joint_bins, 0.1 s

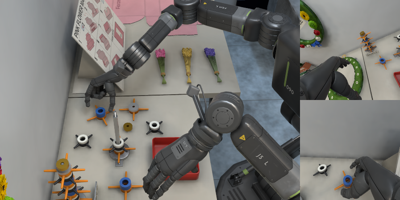R joints 95 57 -92 93 51 -53 99, 659 -312 53, 32 39 -86, 77 -63 0, 46, tips 15 5 124, 15 88 126, 6 44 74, -10 40 66, -21 39 59. L joints 102 31 -61 89 61 -99 49, 599 146 239, 0 0 -100, -100 0 0, 96, tips 15 12 123, 21 -106 124, 4 -106 125, -13 -107 122, -28 -104 102. Torso joints 185. Camera 811 560 973, -25 -65 -72, -93 37 -1

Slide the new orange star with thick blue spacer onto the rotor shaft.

125 127 128 127 124 129 131 94 128 132 128 128 124 128 128 128 128 128 128 128 128 128 128 128 128 128 128 128 128 128 255 128 128 128 128 128 128 128 128 128 128 128 128 128 128 128 128
